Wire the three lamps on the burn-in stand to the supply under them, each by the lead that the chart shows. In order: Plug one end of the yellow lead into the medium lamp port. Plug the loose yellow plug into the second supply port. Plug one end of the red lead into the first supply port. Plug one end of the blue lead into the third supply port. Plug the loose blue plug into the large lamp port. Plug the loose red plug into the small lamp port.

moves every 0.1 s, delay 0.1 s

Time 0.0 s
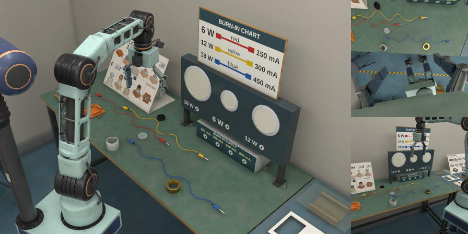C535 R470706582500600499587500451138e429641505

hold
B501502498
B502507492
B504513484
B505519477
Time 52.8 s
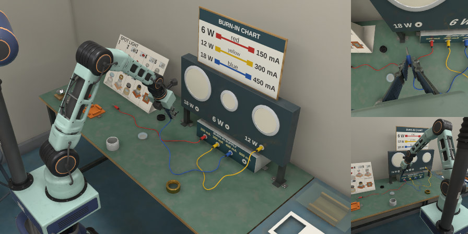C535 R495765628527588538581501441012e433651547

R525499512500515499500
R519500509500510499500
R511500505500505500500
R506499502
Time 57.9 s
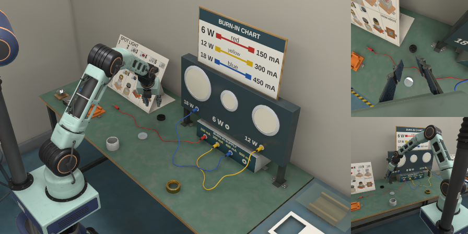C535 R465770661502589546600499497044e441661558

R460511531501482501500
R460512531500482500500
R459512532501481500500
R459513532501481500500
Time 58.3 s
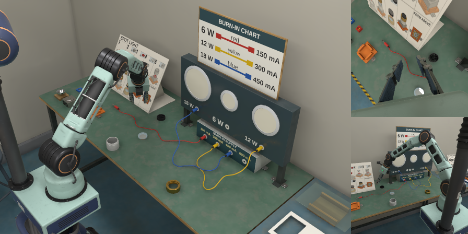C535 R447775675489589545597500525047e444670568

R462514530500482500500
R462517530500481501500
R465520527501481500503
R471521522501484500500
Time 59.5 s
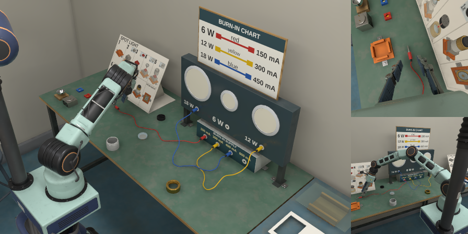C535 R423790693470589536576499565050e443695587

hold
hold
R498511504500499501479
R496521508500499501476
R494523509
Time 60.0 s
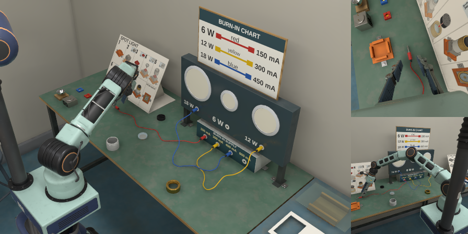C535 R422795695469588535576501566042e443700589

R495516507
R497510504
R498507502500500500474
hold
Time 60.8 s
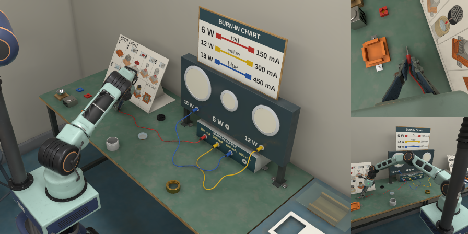C535 R422799697469588535576500565013e442703591

R528470486500508500500
R533465484500509501500
R536462483500509501500
R536463482499509500500
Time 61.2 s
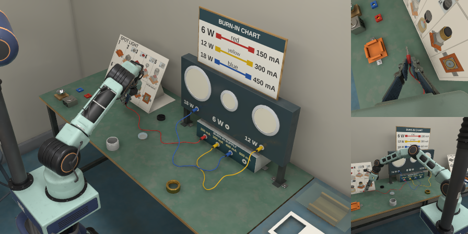C535 R436785690474588540584500554012e448690581

R536463482499510500500
R536462483500510500500
R536463483500510500500
R536464482499510500500
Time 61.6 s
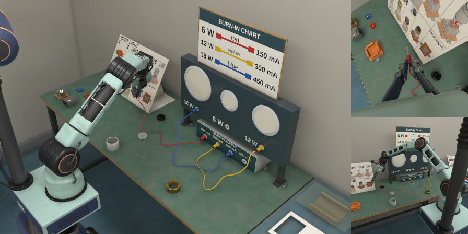C535 R452768682481588544592500540012e450677570

R538466479499511500500
R538470476500512500500
R538474471500513500500
R539478467499514500500
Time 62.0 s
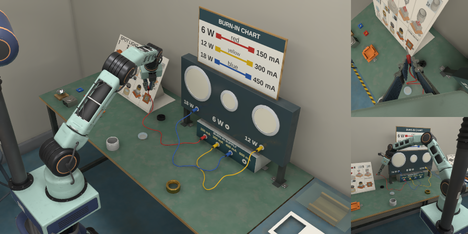C535 R469754671489588546597500522012e450667559

R537485465499515501500
R536492462500516500500
R535497459500516500500
R535500456499517500500
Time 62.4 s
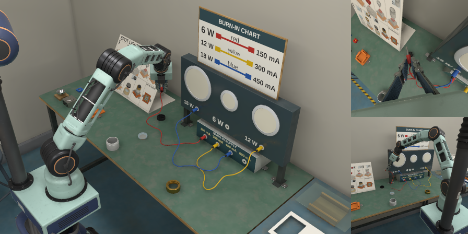C535 R485750654500588548600500499012e448659547

R534503455499517500500
R534504455499517500500
R533503456499517500500
R533504456499517500500
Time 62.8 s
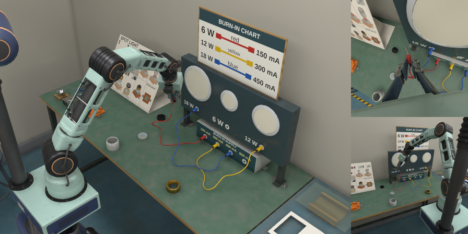C535 R500751635512588546596501473012e444653538

R533504456499516500500
R534505456500517500500
R535507458500517500500
R536509459499516499500
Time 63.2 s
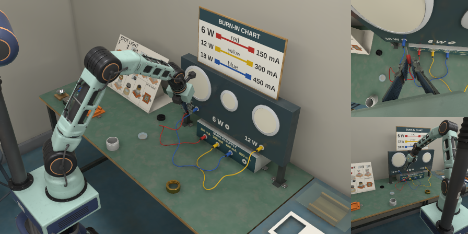C535 R514754616523588541586501449012e443651532

R538514462499516500500
R539517468500516500500
R537520475500513500500
R532519482499510499500
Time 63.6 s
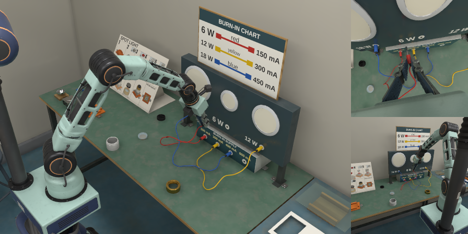C535 R531761601531588535572501431012e448654532

R521513490499507499500
R510507496
R504503499500501499500
R502501500
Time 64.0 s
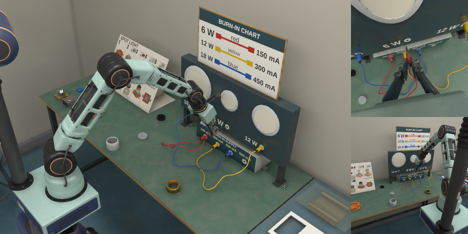C535 R537765598534588532568500426012e451657534

R500501500500501500500
hold
hold
hold
R503500500500499500500
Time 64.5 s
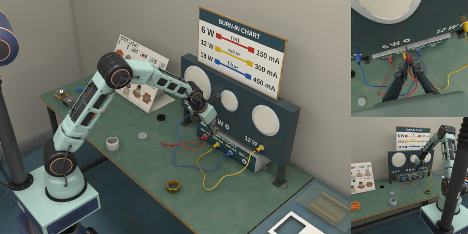C535 R537765598535588532567500426012e451657535

R507501500499498501500
R509501502
R509501504
R508500506e507506500
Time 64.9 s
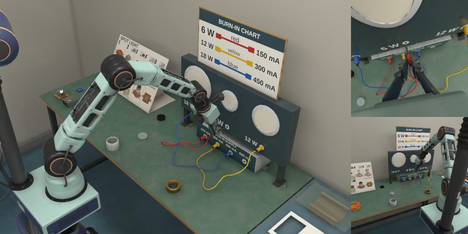C535 R541766599533589531568500427012e454659535

R507500507
R510499509
R512498512
R513499513
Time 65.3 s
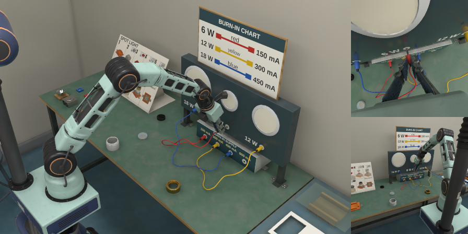C535 R545765603533589531568500427013e458663537

R514499513
R512499512
R511498511
hold
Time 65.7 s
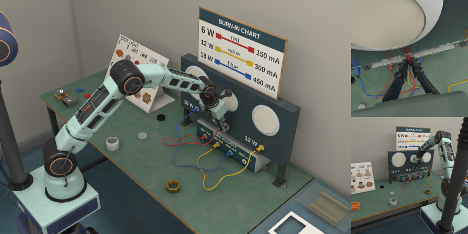C535 R548766606532590530568500427012e460666540

hold
R505498506
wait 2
R502498503
R500499500
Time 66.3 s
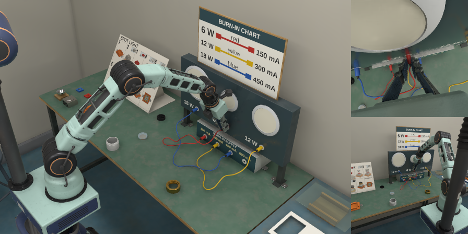C535 R548766606532590530568500427012e460666540

R499499499
R498499499
hold
R498499499500500500519
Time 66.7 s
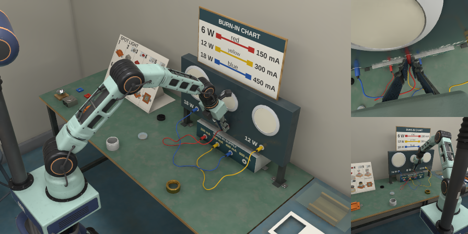C535 R548766606533589531568500427012e459665539

hold
hold
hold
R500498499500500500504
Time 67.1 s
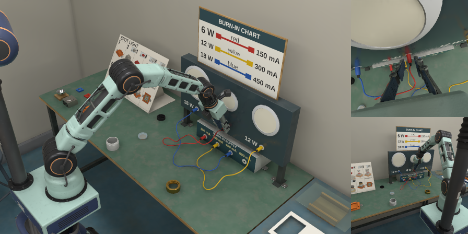C535 R548765605533589531568500427032e459665539

R496489496
R492479492500500500505
R488471489
R486468487500500500508
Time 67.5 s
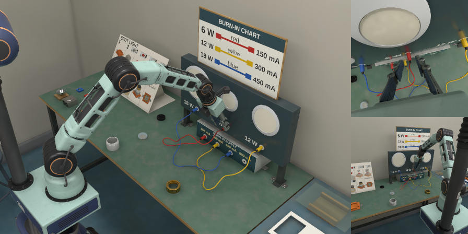C535 R545757602534589531568500427041e454659536

R483465485
R481465483500500501510
R482467482
R483471484499499501505
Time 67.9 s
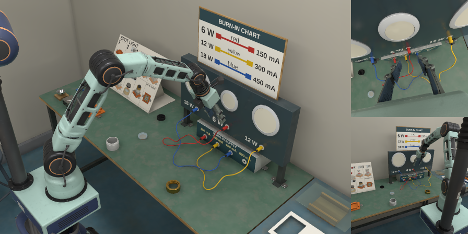C535 R537742595534589532568500427057e443650529

R488480489
R492487493500500500500
R496495496
hold
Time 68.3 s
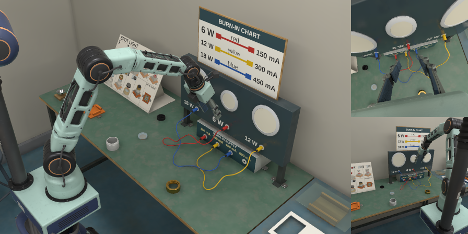C535 R533736591534589532568500427060e437647526

hold
hold
hold
hold
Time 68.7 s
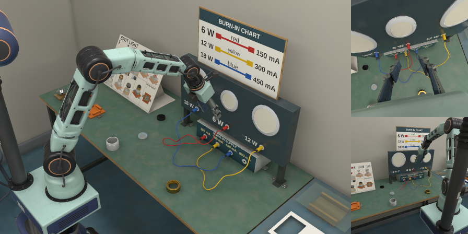C535 R533736591534589531568500427060e437647526

hold
hold
hold
hold
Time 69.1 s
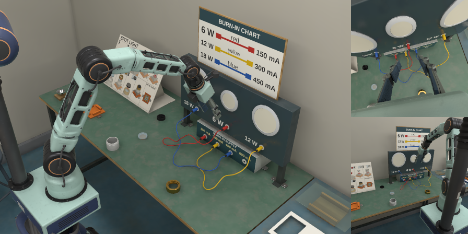C535 R533736591534589531568500427060e437647526

hold
hold
hold
hold
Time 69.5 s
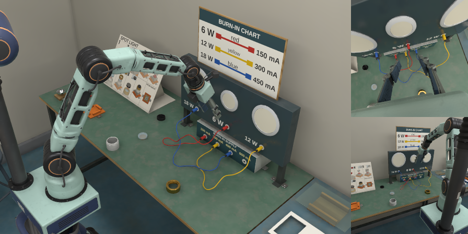C535 R533736591534589531568500427060e437647526

done
